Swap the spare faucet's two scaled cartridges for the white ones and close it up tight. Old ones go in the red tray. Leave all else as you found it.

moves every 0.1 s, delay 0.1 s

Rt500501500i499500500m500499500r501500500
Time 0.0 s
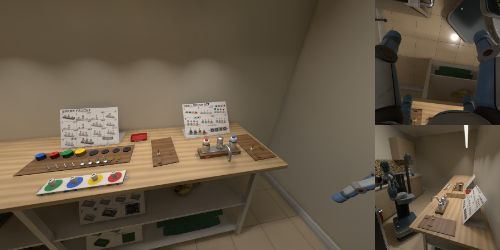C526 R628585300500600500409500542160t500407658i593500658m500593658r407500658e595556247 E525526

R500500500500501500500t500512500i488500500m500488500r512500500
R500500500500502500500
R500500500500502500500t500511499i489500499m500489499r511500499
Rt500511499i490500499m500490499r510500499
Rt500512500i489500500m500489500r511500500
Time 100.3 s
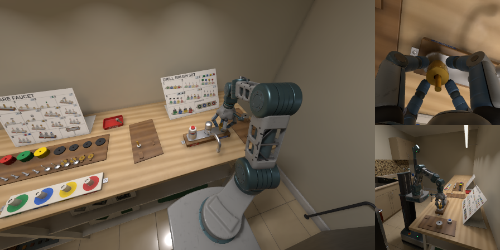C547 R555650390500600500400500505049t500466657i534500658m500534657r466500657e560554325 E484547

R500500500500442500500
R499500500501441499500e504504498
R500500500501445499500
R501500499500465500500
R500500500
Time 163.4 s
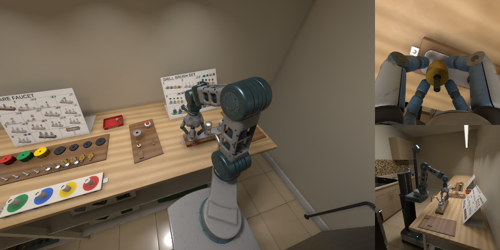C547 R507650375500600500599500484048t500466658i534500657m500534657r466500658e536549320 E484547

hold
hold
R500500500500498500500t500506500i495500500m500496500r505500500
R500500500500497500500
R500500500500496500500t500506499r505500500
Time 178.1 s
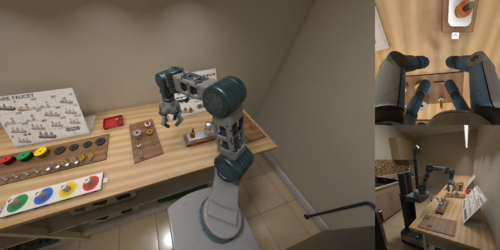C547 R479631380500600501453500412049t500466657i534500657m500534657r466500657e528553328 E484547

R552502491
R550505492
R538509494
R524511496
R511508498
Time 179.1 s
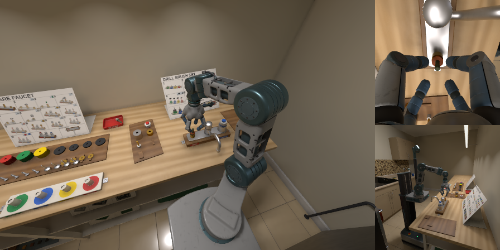C547 R507635375500600500453500412049t500466657i534500657m500534657r466500657e546550317 E484547

R501528500
R500532501
R500527500t500504498i493500497m500494498r506500498
R500516499t500501500i499500500m500501500r499500500
R500506500m500500501r500500501
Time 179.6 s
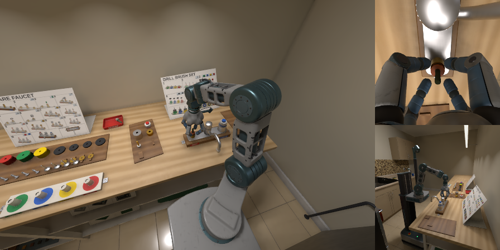C547 R507647375500600500453500412040t500470657i529500657m500530657r470500657e543551321 E484547

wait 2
Ri501500500
hold
Rt500505500i495500500m500495500r506500500
Ri495500500
Rt500505500m500495500r506500500
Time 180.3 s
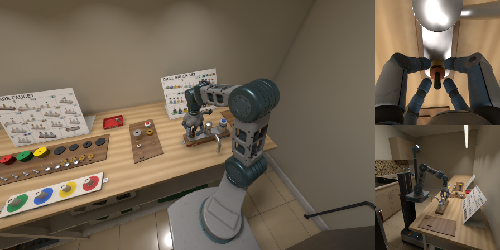C547 R507648375500600500453500412038t500471657i529500657m500529658r471500658e543551321 E484547

Rt500505500i495500500m500495500r506500500
Rt500505500i495500500m500495500r506500500
Rt500505500m500495500r506500500
Rt500501499i498500499m500498499r503500498
Rt500502498i495500497m500495497r506500496
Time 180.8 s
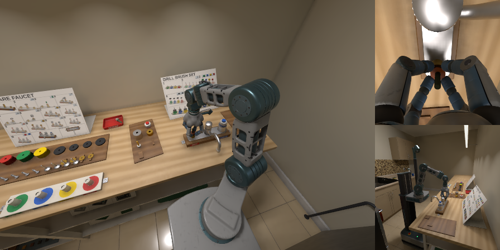C547 R507648375500600500453500412025t500479658i523500658m500523658r479500659e543551321 E484547

R500494500r505500497
R500484500
R500476500
R500473500
R492475499
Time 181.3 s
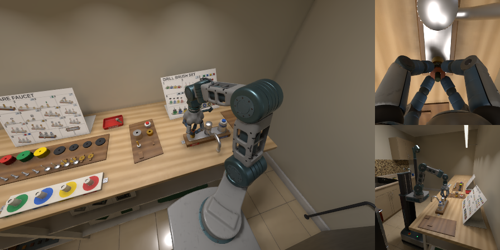C547 R507643375500600500453500412024t500478657i522500657m500522657r479500657e544550319 E484547

R479480496
R465486494
R454491492
R449495491
R447498491
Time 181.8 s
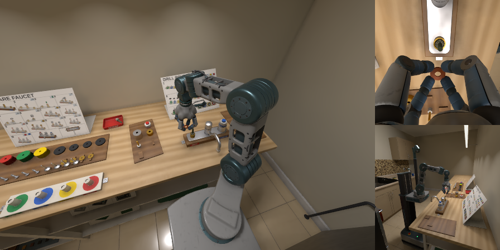C547 R494633373500600500453500412024t500478657i522500657m500522657r479500657e539550319 E484547

R447500491
R448501491
R448502491
R448504491
R448506491e464511510
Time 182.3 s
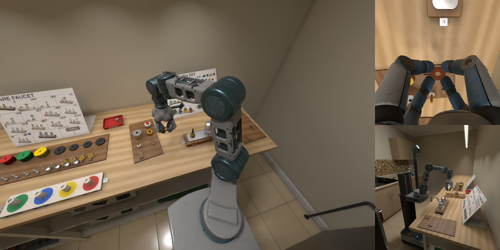C547 R467633368500600500453500412024t500478657i522500657m500522657r479500657e522552325 E484547

R448507491
R449510491
R449513491
R453518492
R459524493
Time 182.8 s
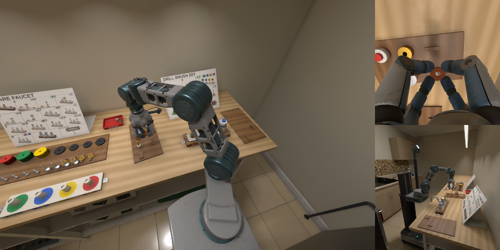C547 R439637363501600500453500412024t500478657i522500657m500522657r479500657e501558329 E484547

R471524495
R484519497
R496511499
hold
hold
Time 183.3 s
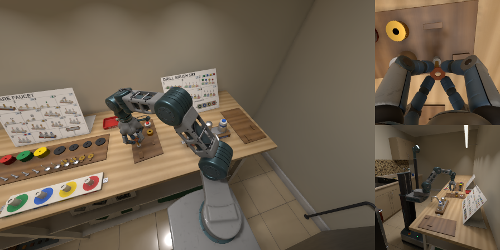C547 R426648361500600500453500412024t500478657i522500657m500522657r479500657e489564331 E484547

hold
R499506501
R497511500
R497512500
R499511500i496499499m500496499r505499498
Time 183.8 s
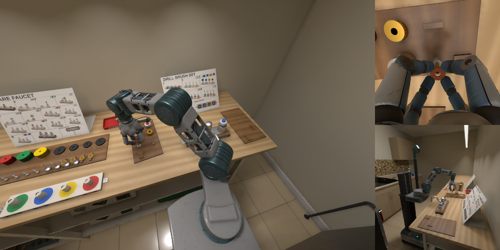C547 R426650361500600500453500412024t500478657i522500657m500522657r479500657e488565331 E484547

R501514500
R501518500
R500519500
R500517500
R500511500
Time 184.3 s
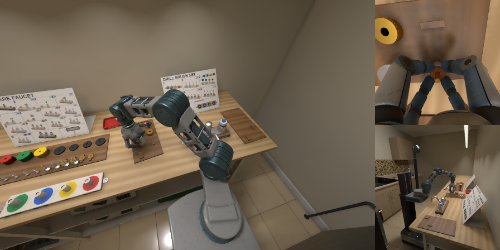C547 R426658361500600500453500412025t500478657i523500657m500522658r479500657e486567332 E484547

hold
hold
R500500500500501500500i497499499m500497499r504499499
R500500500500502500500t500501500i499500500m500499500r501500500
R500500500500503500500t500499500i501500500m500501500r499500500
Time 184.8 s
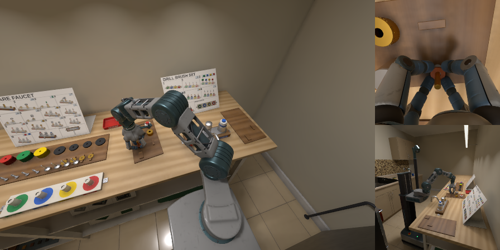C547 R426661361500600500453500412025t500478657i523500657m500522658r479500658e486568332 E484547

R500499500500504500500t500497500i503500500m500503500r497500500
R500496500t500495500i505500500m500505500r495500500
R500492500
R500489500500497500500t500497500m500504500r495500500
R500486500500495500500
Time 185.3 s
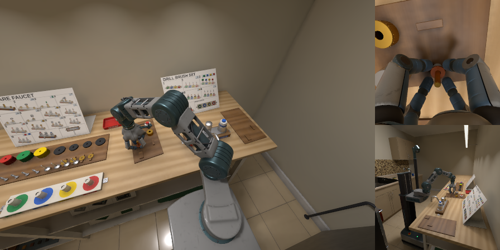C547 R425659361500600500449500414034t500474657i527500658m500527658r475500658e486567332 E484547

R500477500500496500500
R502468501t500499501
R513462502
R525461504
R539466507
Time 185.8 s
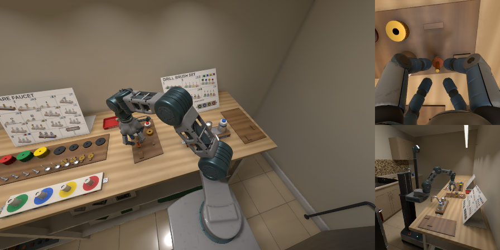C547 R428646361500600500453500412038t500472658i528500658m500529658r471500658e491563330 E484547

R547475508
R551483509
R553487509e543490495
R554490510e543492494
R555492510
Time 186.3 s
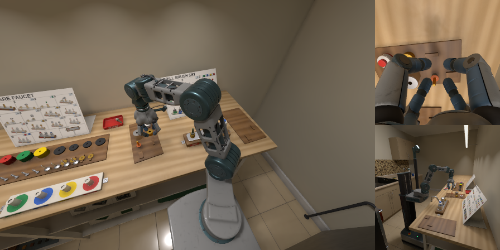C547 R451633365500600500453500412038t500472658i528500658m500529658r471500658e512555327 E484547

R554495509
R554496509
R555498509
R555500510
R554502510
